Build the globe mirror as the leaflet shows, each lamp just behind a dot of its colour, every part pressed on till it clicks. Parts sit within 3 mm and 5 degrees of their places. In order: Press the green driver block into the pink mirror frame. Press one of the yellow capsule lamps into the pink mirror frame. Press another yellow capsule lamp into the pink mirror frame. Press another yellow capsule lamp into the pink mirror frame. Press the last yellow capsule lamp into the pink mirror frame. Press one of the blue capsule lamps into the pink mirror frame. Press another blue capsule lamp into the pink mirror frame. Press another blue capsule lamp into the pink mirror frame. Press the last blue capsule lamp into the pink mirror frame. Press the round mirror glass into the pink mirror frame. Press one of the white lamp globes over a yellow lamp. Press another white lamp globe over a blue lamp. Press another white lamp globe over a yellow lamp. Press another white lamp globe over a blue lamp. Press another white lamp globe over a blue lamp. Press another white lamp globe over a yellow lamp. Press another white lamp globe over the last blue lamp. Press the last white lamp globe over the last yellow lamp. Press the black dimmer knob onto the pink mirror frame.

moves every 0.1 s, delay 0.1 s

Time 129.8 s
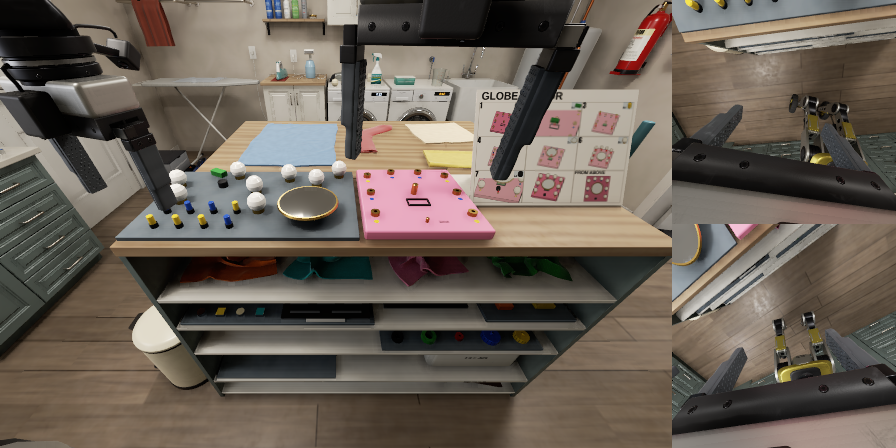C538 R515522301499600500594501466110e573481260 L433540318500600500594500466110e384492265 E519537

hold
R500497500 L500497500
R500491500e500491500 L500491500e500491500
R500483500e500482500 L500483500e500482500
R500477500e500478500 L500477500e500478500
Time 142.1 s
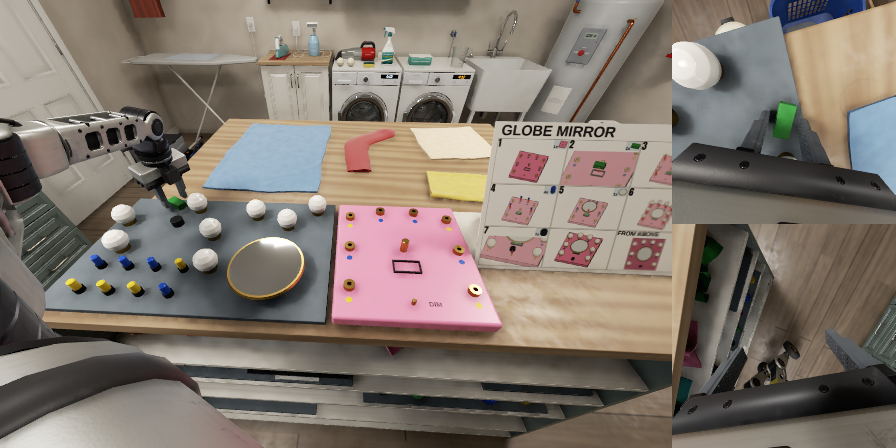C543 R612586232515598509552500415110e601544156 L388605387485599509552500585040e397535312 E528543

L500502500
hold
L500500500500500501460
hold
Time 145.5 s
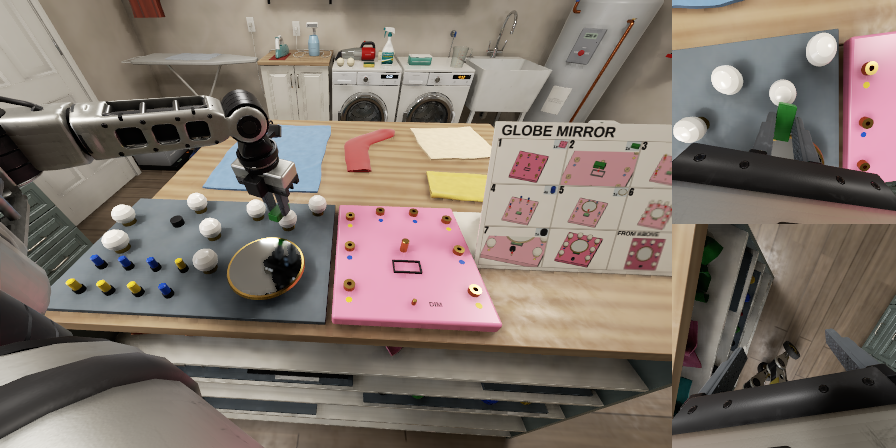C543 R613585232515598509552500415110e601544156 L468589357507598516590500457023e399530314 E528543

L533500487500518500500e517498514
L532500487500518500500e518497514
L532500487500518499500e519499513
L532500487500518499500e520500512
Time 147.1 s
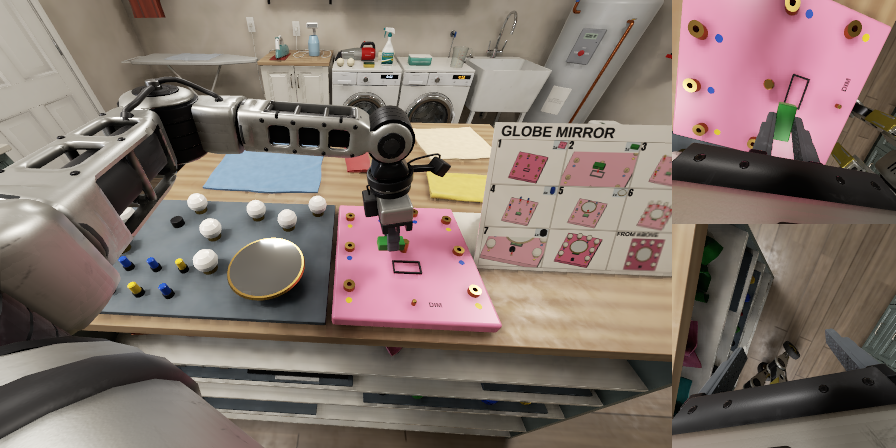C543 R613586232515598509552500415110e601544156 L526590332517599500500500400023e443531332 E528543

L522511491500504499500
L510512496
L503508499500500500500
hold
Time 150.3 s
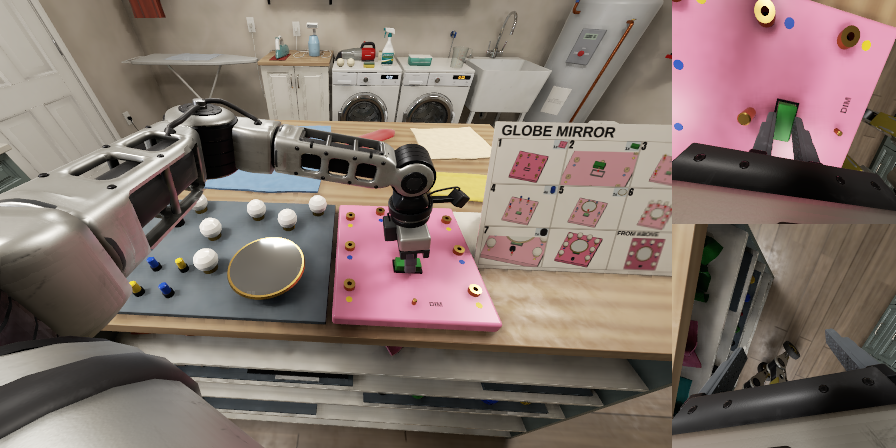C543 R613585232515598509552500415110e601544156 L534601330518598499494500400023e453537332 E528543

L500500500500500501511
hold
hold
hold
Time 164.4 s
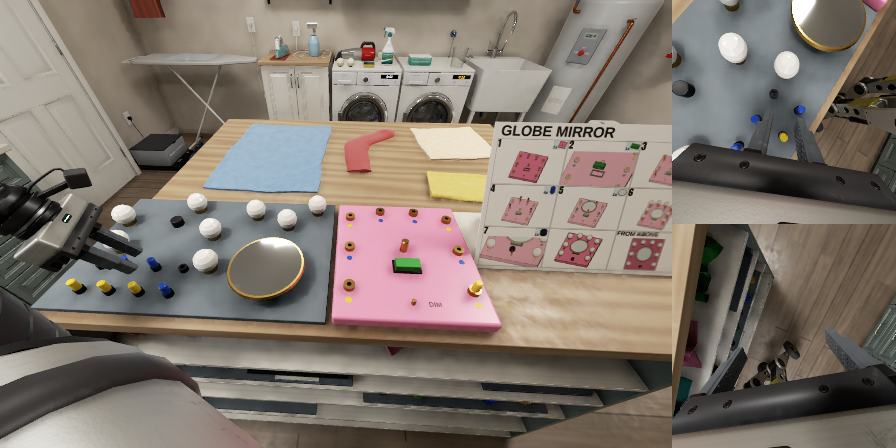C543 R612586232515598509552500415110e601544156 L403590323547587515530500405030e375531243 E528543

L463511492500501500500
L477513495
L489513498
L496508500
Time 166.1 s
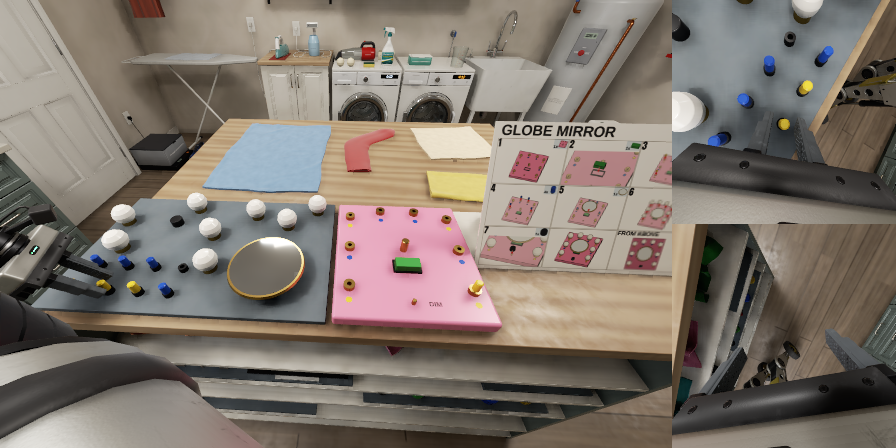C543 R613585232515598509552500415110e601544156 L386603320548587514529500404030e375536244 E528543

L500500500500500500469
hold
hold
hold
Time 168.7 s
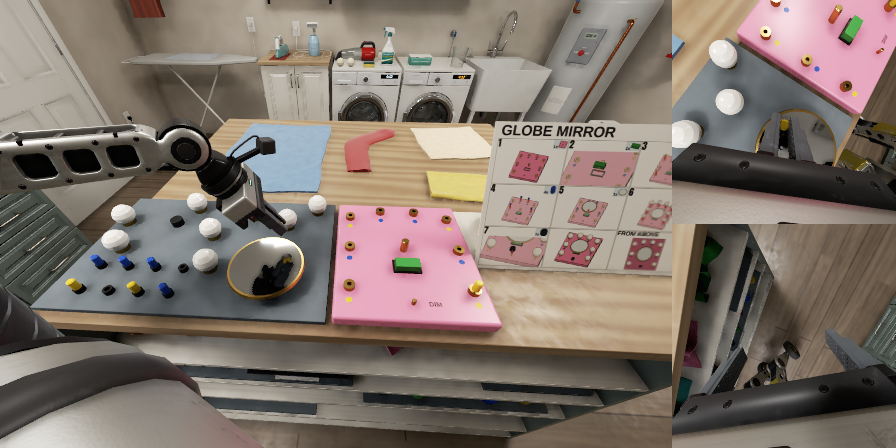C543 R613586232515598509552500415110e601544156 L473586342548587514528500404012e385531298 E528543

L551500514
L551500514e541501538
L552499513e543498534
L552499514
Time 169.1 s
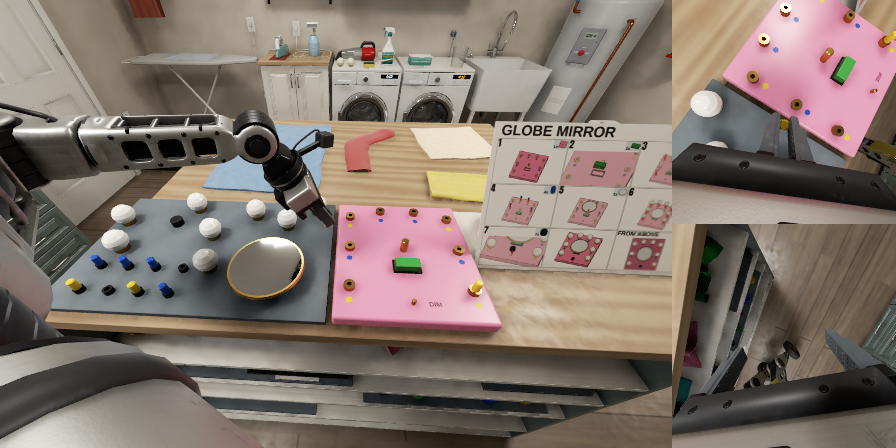C543 R612585232515598509552500415110e601544156 L497586348548587514528499404012e403532317 E528543

L551500514
L551500514
L551500514
L552500514
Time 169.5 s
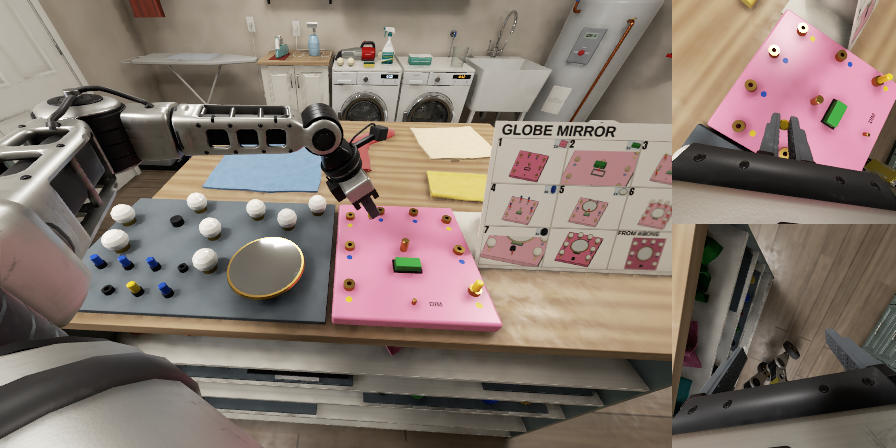C543 R613585232515598509552500415110e601544156 L523586354548587514528499404012e430533330 E528543

L552500514
L551500515e552499504
L550501515
L549504514
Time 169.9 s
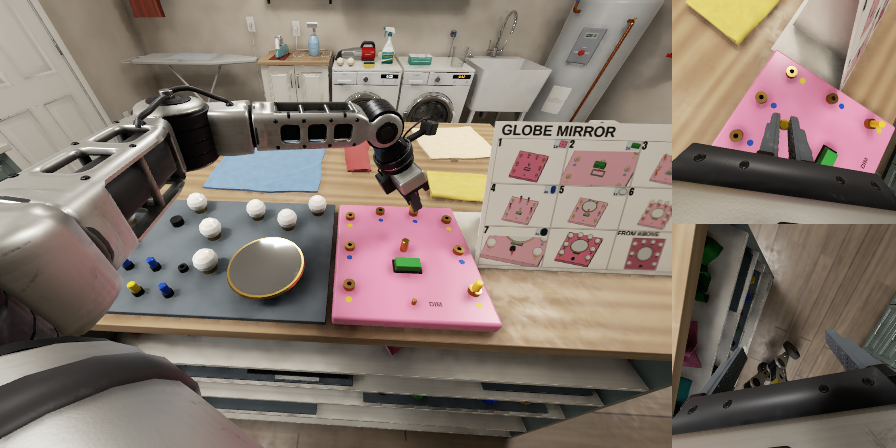C543 R613586232515598509552500415110e601544156 L547587360548587514528499404012e455535332 E528543

L543509512
L535512511
L521514507
L509513504
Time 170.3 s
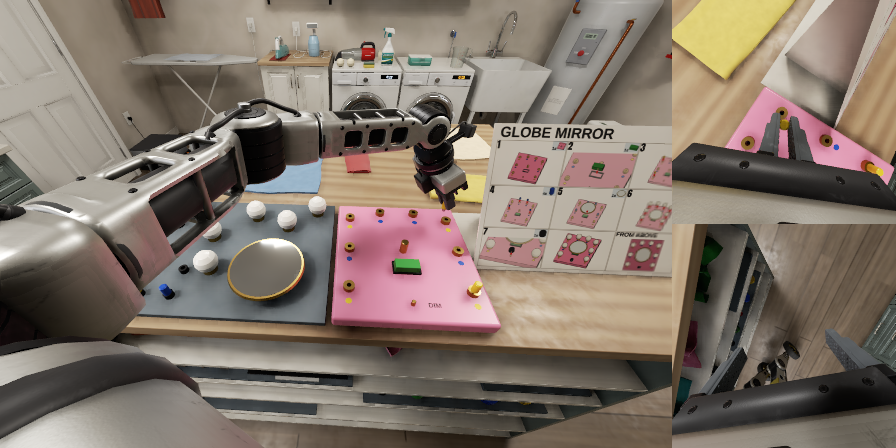C543 R612586232515598509552500415110e601544156 L563591364548587513528499404012e471538328 E528543

L502508503
hold
hold
hold
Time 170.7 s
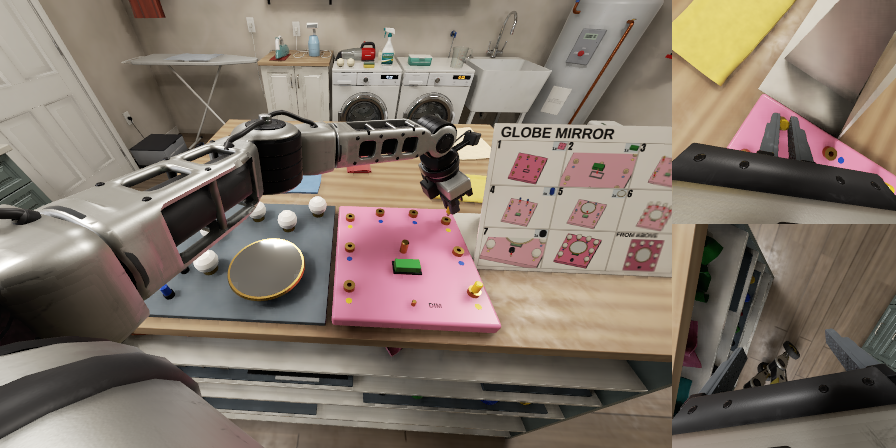C543 R613586232515598509552500415110e601544156 L566594365548587514529500404012e475540327 E528543

hold
L500503501
L500505500
L501506500
L500505500
L500504499
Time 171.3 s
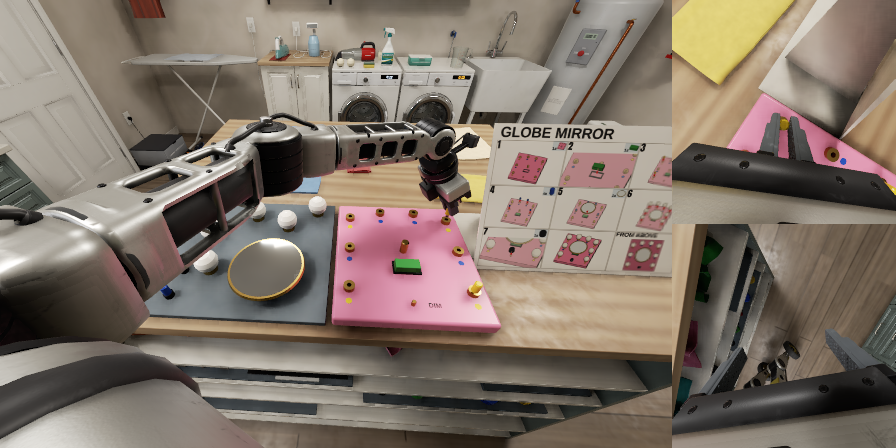C543 R613586232515598509552500415110e601544156 L566596365548587514529500404012e475541327 E528543

L500504500
L500503500
L501502500
L500503500
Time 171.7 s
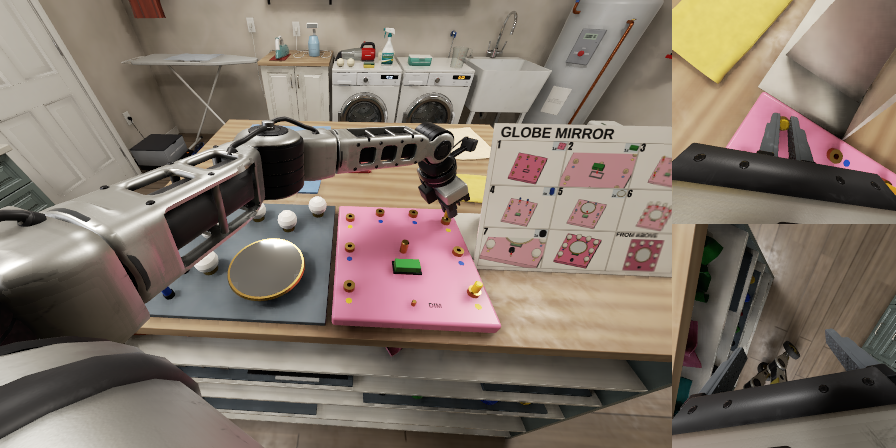C543 R613586232515598509552500415110e601544156 L566598365548587514529500404012e475542326 E528543

L500503500
hold
hold
L500500500
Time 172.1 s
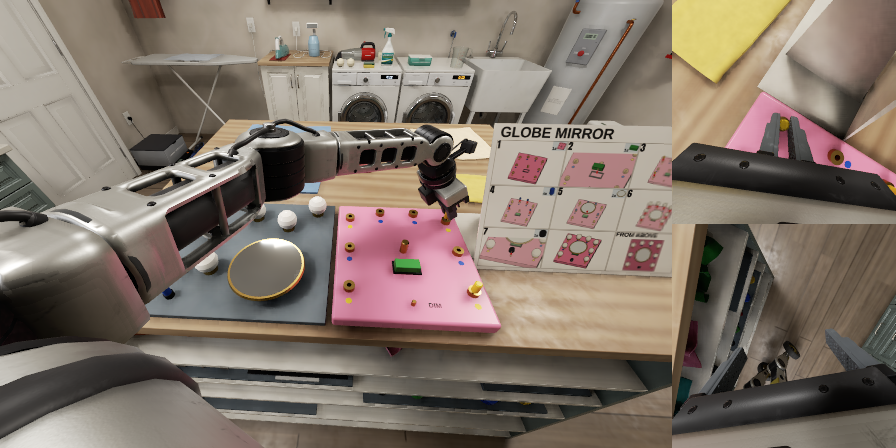C543 R613586232515598509552500415110e601544156 L566599365548587514529500404012e475542326 E528543

hold
L500501500
L500504500
L500507500
L499509500
L499510500
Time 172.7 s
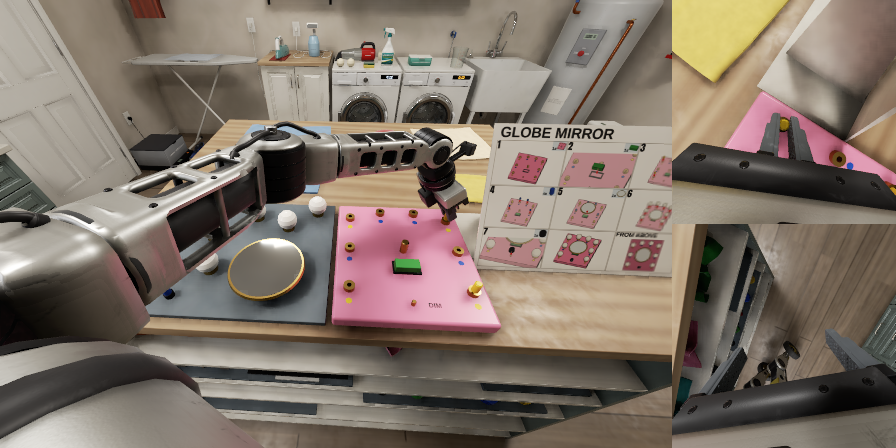C543 R613586232515598509552500415110e601544156 L566600365548586514529500404012e476543326 E528543

L499512500
L499514500
hold
L499514500
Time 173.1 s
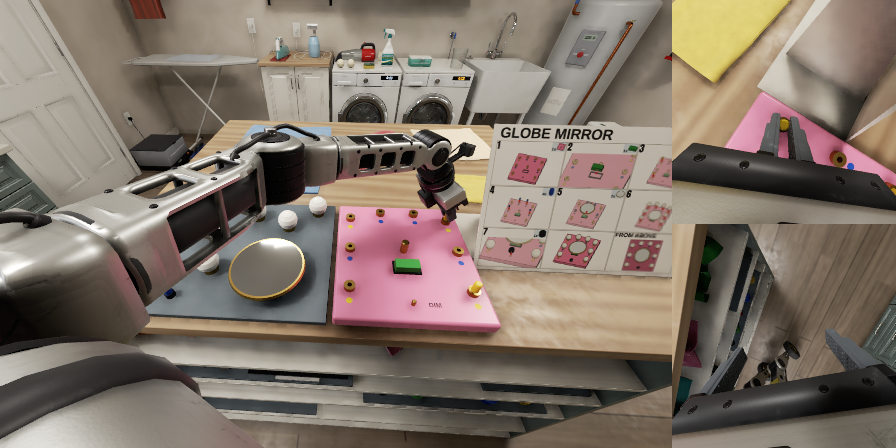C543 R613586232515598509552500415110e601544157 L567600366549586515529500404012e476544326 E528543

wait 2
L499507500
L499502500
L499500500
L499500500500500501512
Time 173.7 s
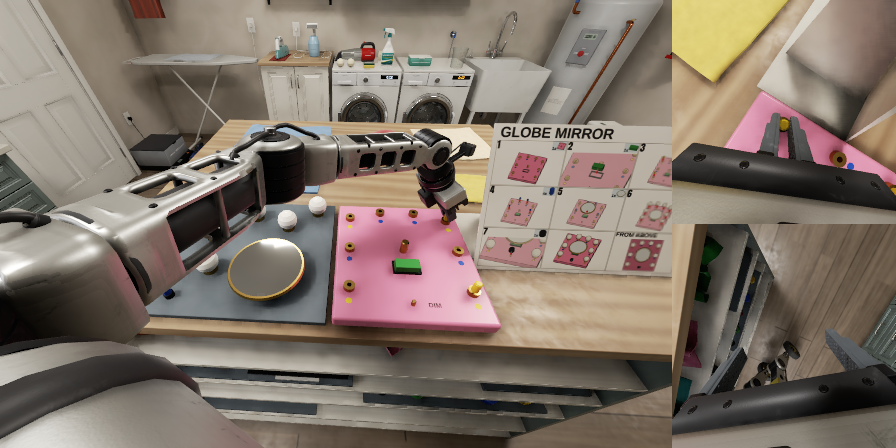C543 R612586232515598509552500415110e601544156 L566600365548587514529500404012e475543326 E528543

hold
hold
hold
L500498500
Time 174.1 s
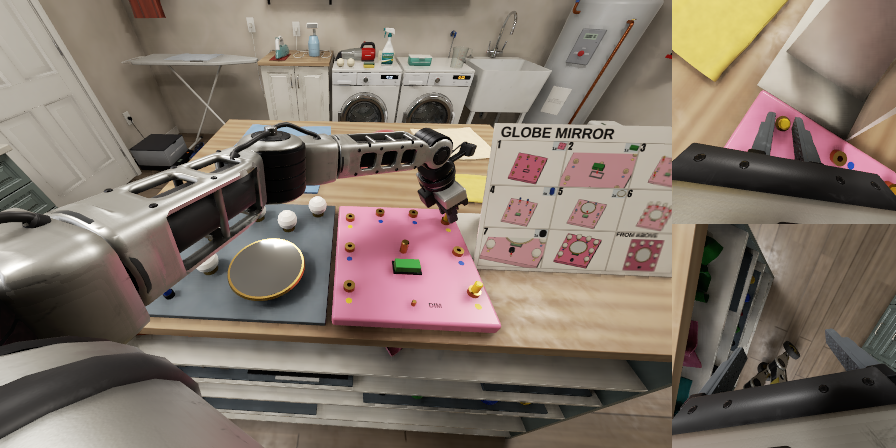C543 R613586232515598509552500415110e601544156 L566600365547587514529500404024e476543326 E528543

L498491500
L492483500e489488507
L477482499500498500500e471485512
L460487499500496500506
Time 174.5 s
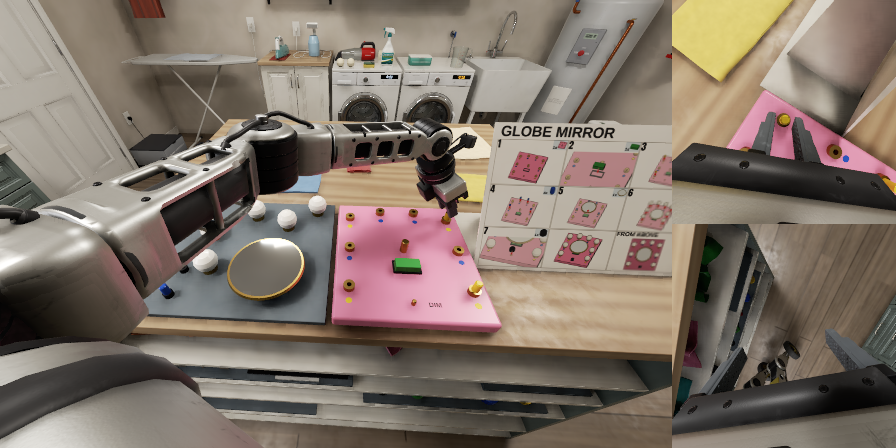C543 R612586232515599509552500415110e601544156 L561593365547587515530500405024e469538329 E528543

L451493499499492500500
L449498499499487501500
L449501499499484502500
L449501499499483502500e457492499
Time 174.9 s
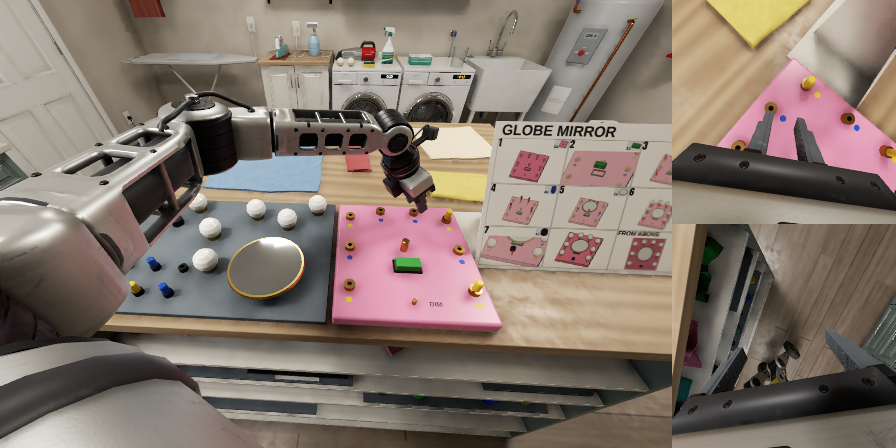C543 R613585232515598509552500415110e601544156 L542591365544587521543500410030e452535332 E528543

L449501499499482501500e458493496
L450501499499482501500e461494494
L450501499498483502500
L450501498498483502500
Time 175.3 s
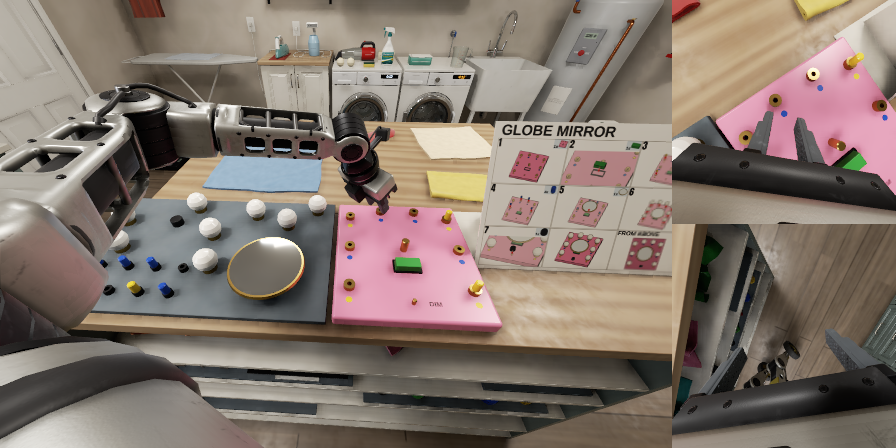C543 R613585232515598509552500415110e601544156 L519591365535588531566500425030e433532331 E528543

L450500497499482501500
L450500496499482501500
L451501495498483501500
L451501495498483501500
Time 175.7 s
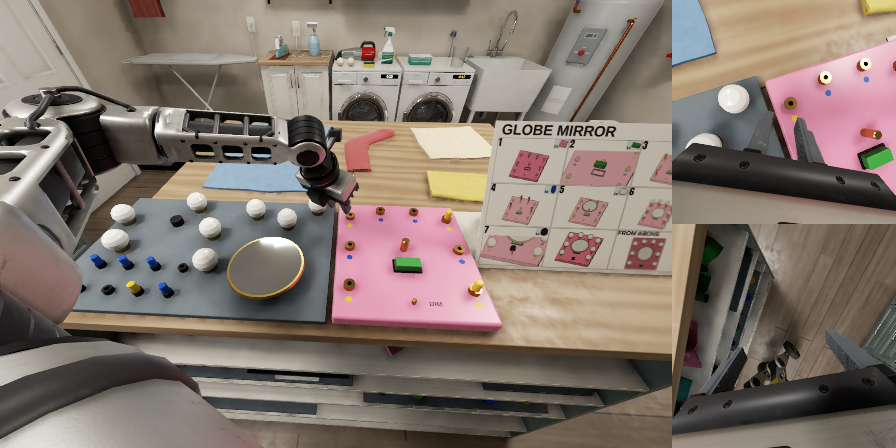C543 R613585232515598509552500415110e601544156 L497591363525589537584500445030e416532325 E528543

L450501494498483501500
L450501492498483501500
L451500491498483501500
L451500490499482501500
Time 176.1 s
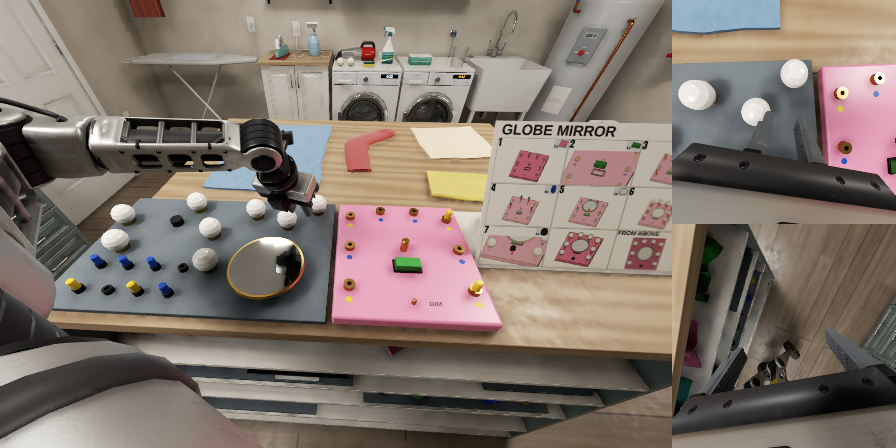C543 R613585232515598509552500415110e601544156 L472592360512591540596499472030e398532313 E528543

L451500488499482501500
L452500487498483501500
L453501485498483500500
L453501483498483500500
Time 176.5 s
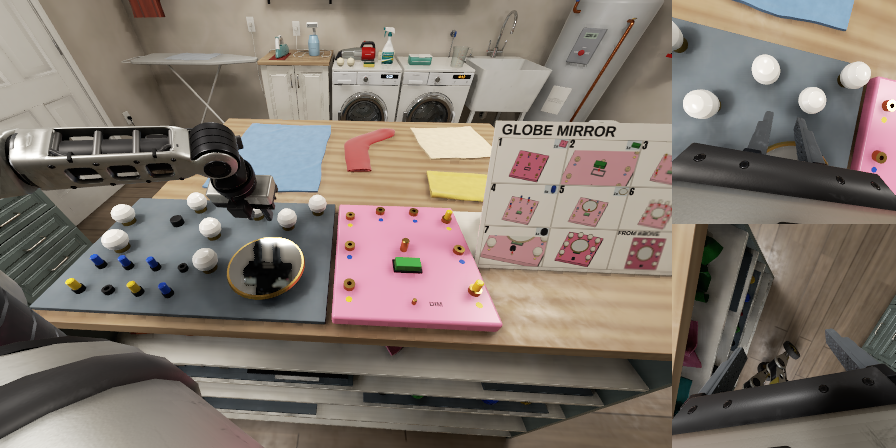C543 R613585232515598509552500415110e601544156 L453592355502592540600500496030e389531303 E528543

L454500481498482500500
L455500478498482500500
Re500500501 L457501475498483500500e484500460
L459501472498483500500e487502458
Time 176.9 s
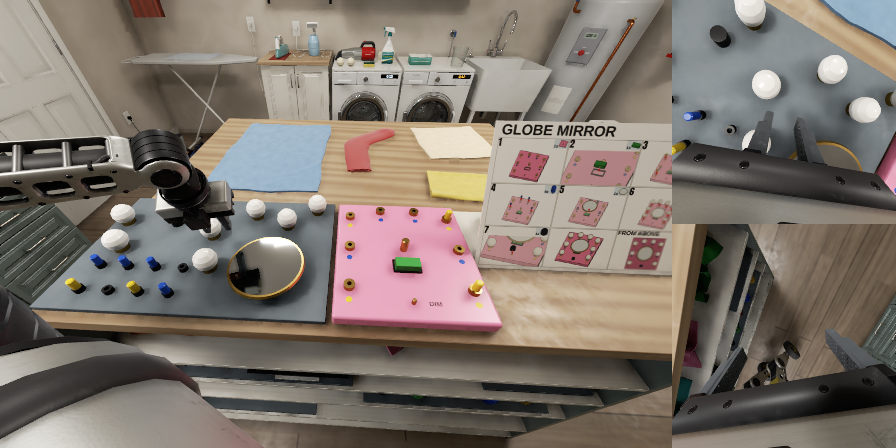C543 R612585232515598509552500415110e601544156 L430592344491593536596500526030e378530282 E528543

L461500470499483500500e489500456
L462501467498483500500e492499454
L463501466498483500500e494499452
L464501466499485499500
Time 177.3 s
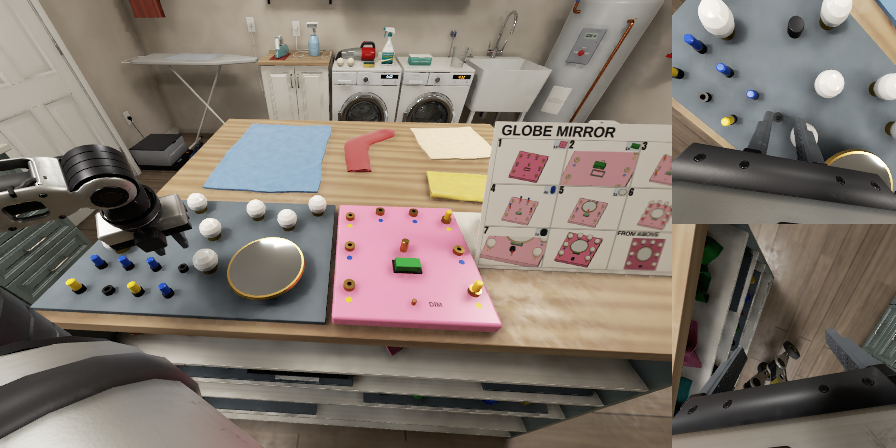C543 R613586232515598509552500415110e601544156 L413592330482594531586500551030e374531261 E528543

L467503469499489500500
L472506475499494500500
L482509484
L491510491e502500486
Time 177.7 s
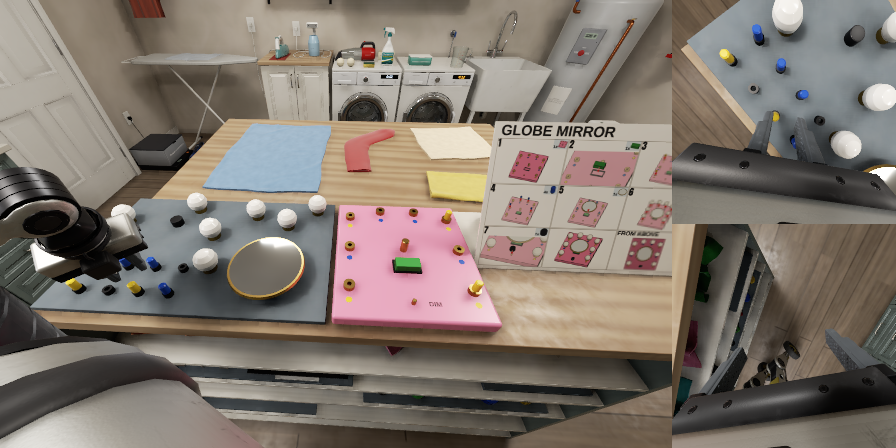C543 R613585232515598509552500415110e601544156 L401595319480594528580500560030e375528244 E528543

L496506497e501503495
hold
L500500500
hold
L500501500
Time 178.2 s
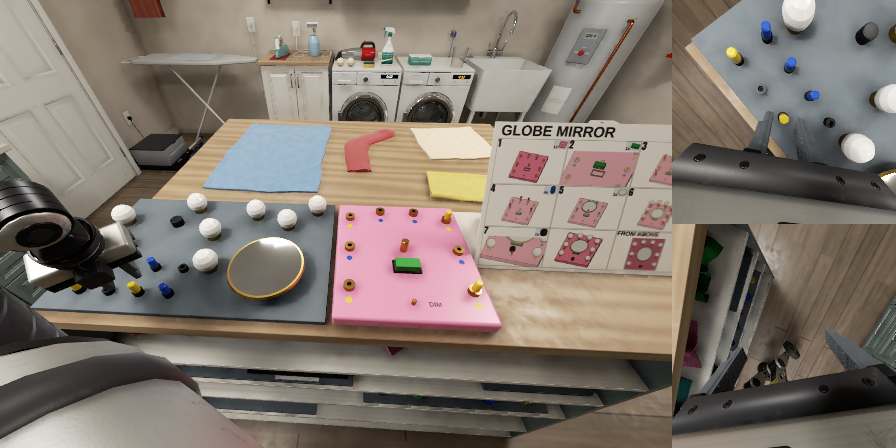C543 R612586232515598509552500415110e601544156 L400596318480594528580500560030e375529242 E528543

L500506501
L500511502
L499514502
L499514501
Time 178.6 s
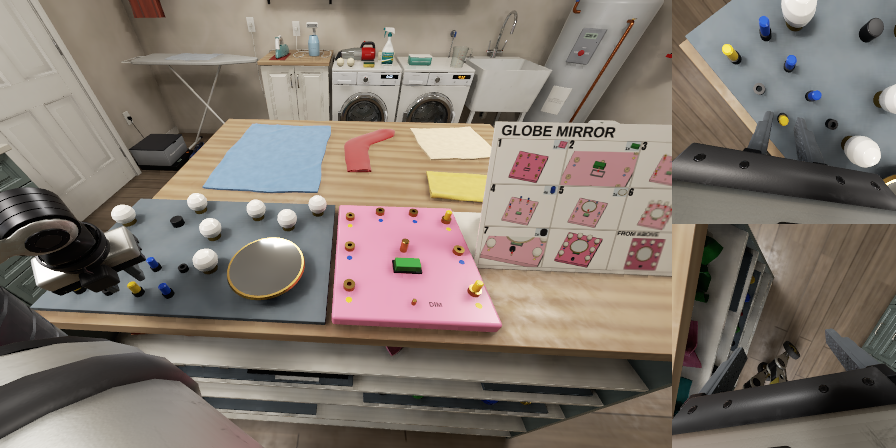C543 R613586232515598509552500415110e601544156 L400600319480594528580500560030e375529244 E528543

L500510500
L500506500
L500503500
L500501500
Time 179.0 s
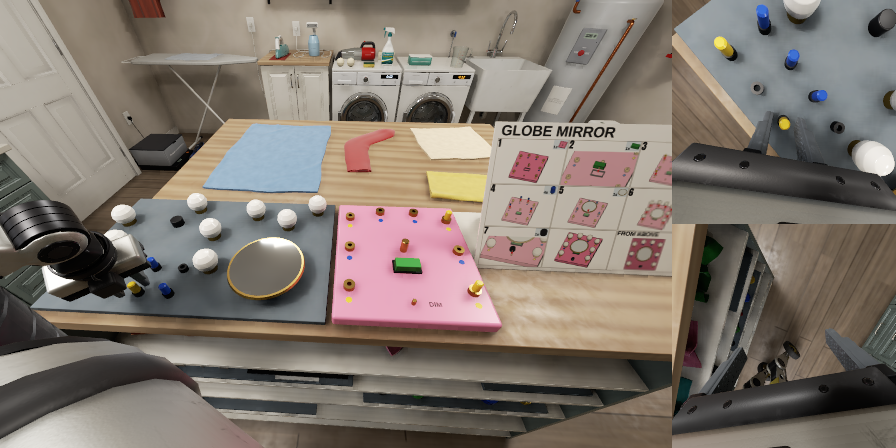C543 R613586232515598509552500415110e601544156 L399604319480594528580500560030e375529246 E528543

hold
L500500500500500500470
hold
hold
hold
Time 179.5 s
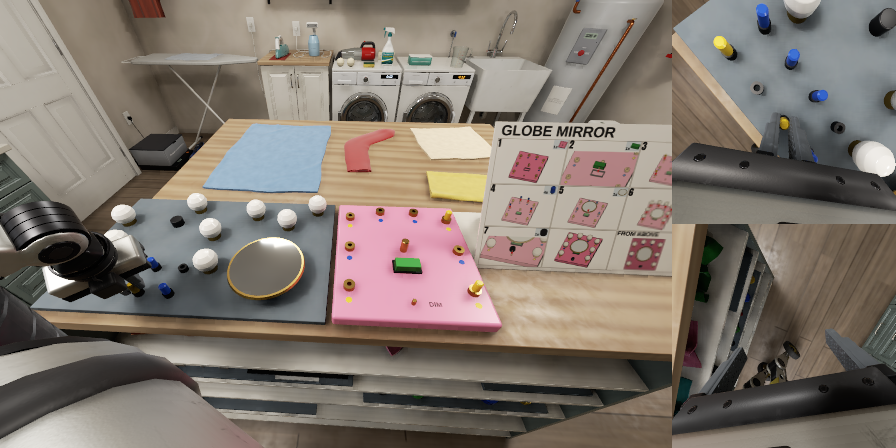C543 R613586232515598509552500415110e601544156 L399604319480594528580500560013e375529246 E528543

hold
hold
L501490500
L503478502e502500497
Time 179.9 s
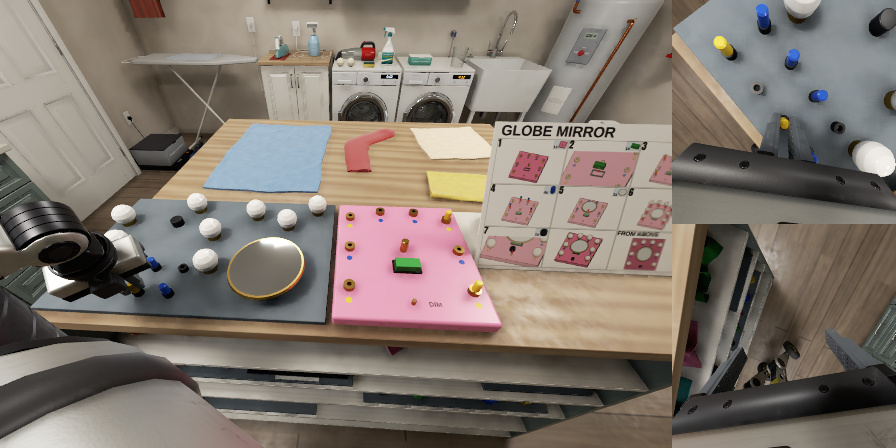C543 R613586232515598509552500415110e601544156 L399604319480594528580500560012e375529246 E528543

Re500500500 L513471509e499502509
L524469517500501500500e496504527
L535478525500505500500e495504545
L542489530500509500500e499502557
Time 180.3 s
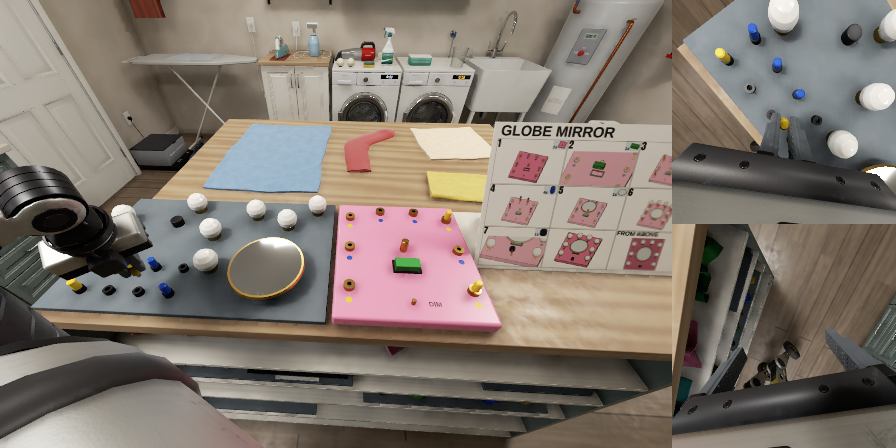C543 R613586232515598509552500415110e601544156 L405592323480594528581500559012e374530250 E528543

L546496530500510500500e504502562
L548498529500511500500e510501562
L549500527500511500500
L550500525500511500500
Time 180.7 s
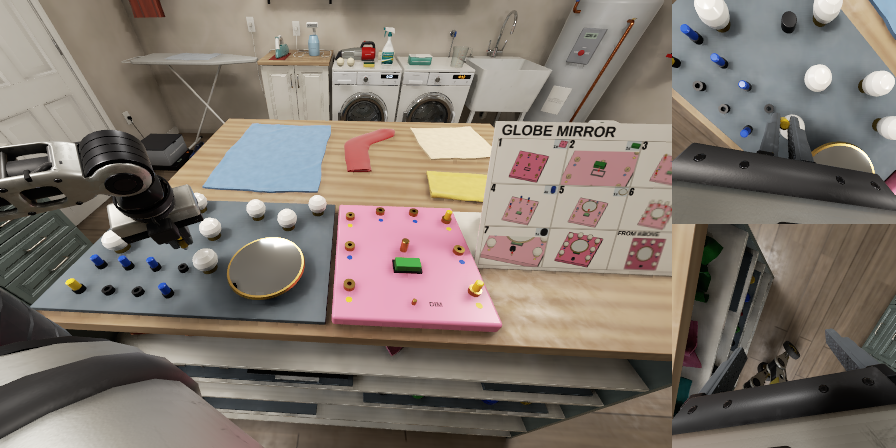C543 R613585232515598509552500415110e601544156 L428589337484594530590500545012e378531283 E528543

L550500523500511500500
L551500522501510499500
L551500522501511499500
L551500522500511500500
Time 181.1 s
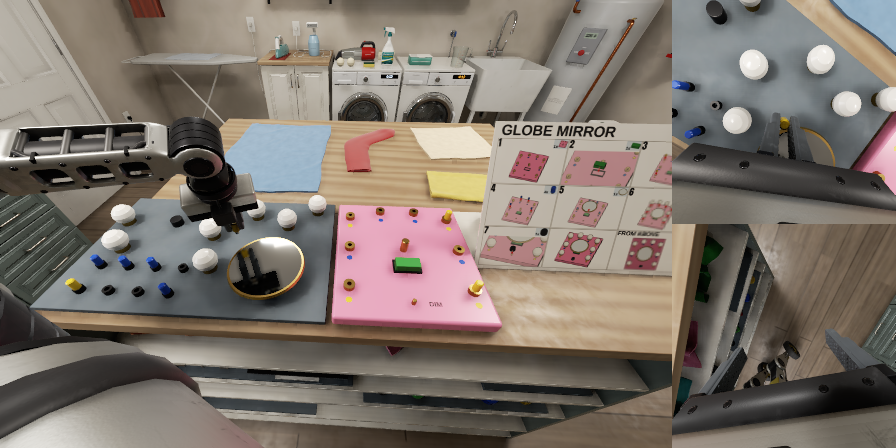C543 R613585232515598509552500415110e601544156 L451589347490594533595500530012e391531306 E528543

L551500521500511500500e538498539
L552500521500511500500e540496535
L552499520501511499500e541498530
L552500520501511499500e541499525
